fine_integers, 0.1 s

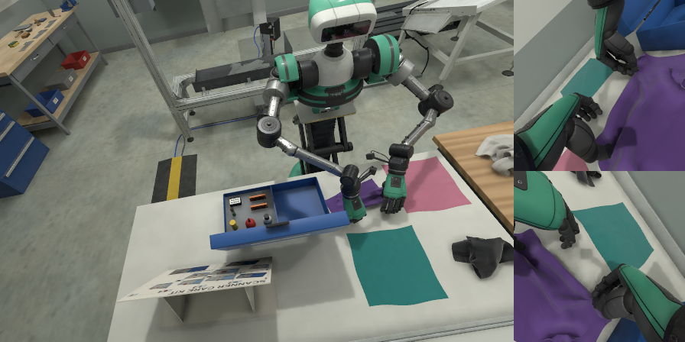R 562 -65 884, -29 -12 -95, 90 31 -31, 0, tips 15 41 123, 21 53 126, 4 52 125, -13 47 121, -28 50 109. L 541 83 877, 7 -3 -100, -92 39 -8, 58, tips 14 -8 124, 21 -81 125, 4 -81 125, -12 -82 122, -28 -84 110. Base. Camera 974 -364 1781, -62 -4 -78, 12 98 -14
56157,-6465,88417,-17095,-24016,3948,0,1489,4058,12326,2134,5262,12551,410,5233,12468,-1261,4686,12114,-2798,4962,10943,54054,8308,87744,-17033,25887,-1007,5789,1430,-844,12387,2104,-8128,12527,391,-8139,12548,-1216,-8192,12159,-2794,-8408,10954,0,0,0

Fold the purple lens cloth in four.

56178,-6477,88412,-17095,-24014,3949,0,1635,5489,11756,1975,4368,12223,468,4890,12299,-1260,4678,12113,-2789,4959,10943,53631,7906,87605,-16923,25965,-1009,5661,1620,-1008,12392,2097,-8086,12503,393,-8131,12553,-1212,-8199,12155,-2791,-8404,10956,14,-1,-1
